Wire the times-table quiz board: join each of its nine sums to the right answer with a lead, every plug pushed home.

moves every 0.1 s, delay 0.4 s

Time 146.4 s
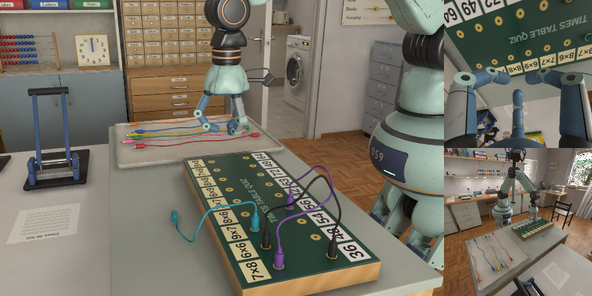C522 R505569439500600500450500413027t500479632i519511632m481511633e575461467

hold
hold
hold
R495501495500484500500
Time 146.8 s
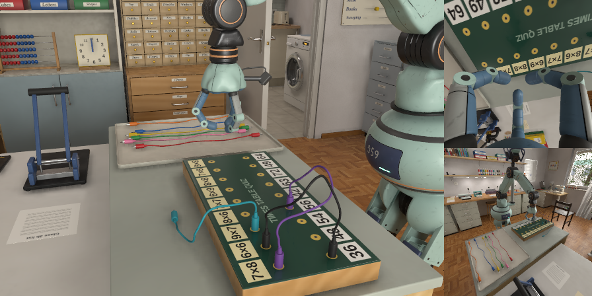C522 R504569444500600500450500413027t500479632i519511632m481511633e574461471

R490502490500467500500
R487503487500460500500
R487504487500457500500
R487504487501456500500
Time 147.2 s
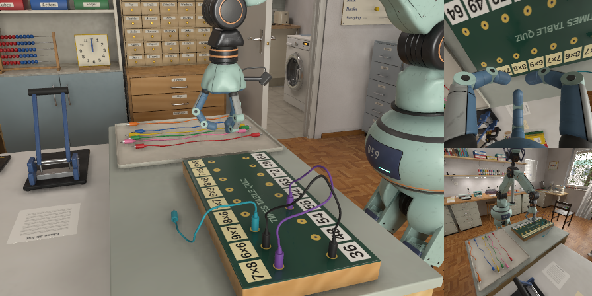C522 R504569443500600500450500413027t500479632i519511632m481511633e574461471

R487504487500456500500
R488505487500456500500
R488506488500456500500
R489506489500456500500
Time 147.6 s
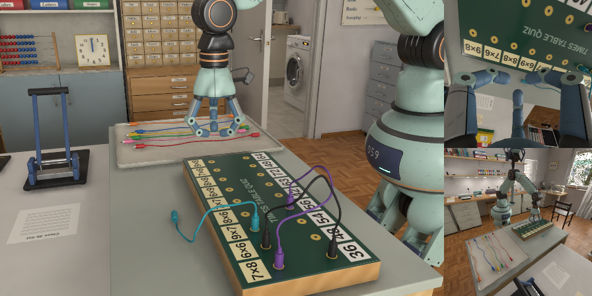C522 R499570438501600500513500401027t500478632i519511632m481511633e570466468

R489507489500456500500
R489508490500457501500
R490509490500458501500
R490510489500463500500
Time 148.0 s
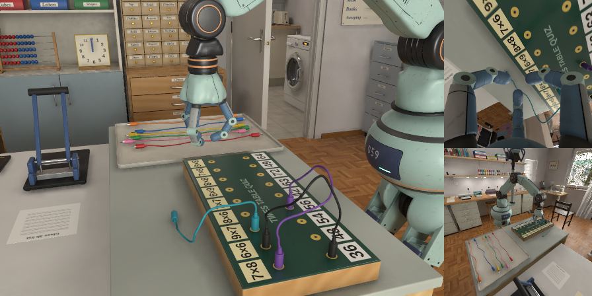C522 R494572433501600500566500425027t500478632i519511632m481511633e566473465

R489512489500472500500
R486519486500485500500
R484528484500495500500
R484536484
